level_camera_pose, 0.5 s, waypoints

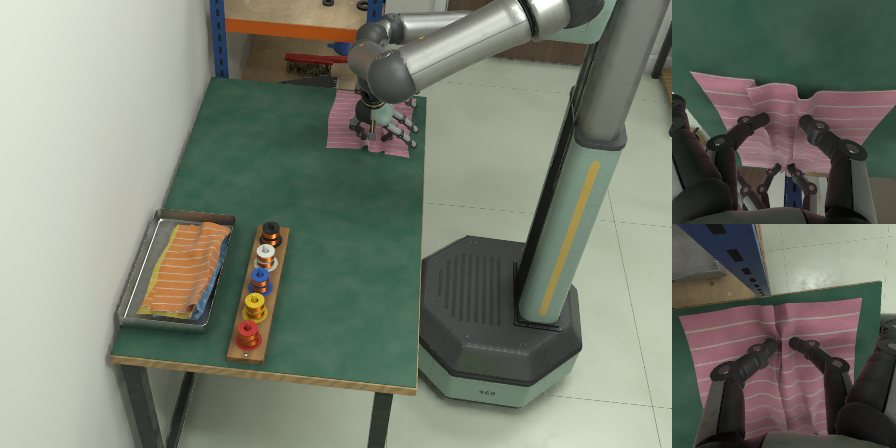R 162 1273 1729, 14 96 26, 98 -10 -16, 12, tips 0 -17 145, 23 103 129, 0 13 147, -23 103 129. L 149 1274 1573, 9 96 27, -99 4 16, 34, tips 0 27 145, 23 -102 129, 0 -25 146, -23 -102 129. Base. Camera 1294, 3 71 70, 100 -4 0
R540818682514596526598490484012t500500500i500500500m500500500r500500500 L537818643509596527401504516034t500500500i500500500m500500500r500500500 B500500500

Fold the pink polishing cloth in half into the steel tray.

R540818682514596526598491484000t500508500m500489500r500501500 L537819643510596527401505516036t500501500r500499500
